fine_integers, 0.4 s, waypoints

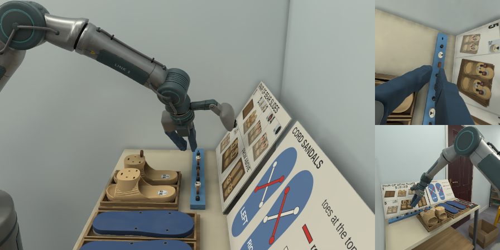R 667 -203 97, 42 29 -86, 74 -66 14, 13. Base. Camera 111 -1013 517, 52 78 -34, 83 -56 0
66695,-20255,9733,-26683,-12522,-8040,1317,0,0,0

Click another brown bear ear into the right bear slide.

68628,-20845,7717,-26704,-12402,-8184,1318,-23,4,0
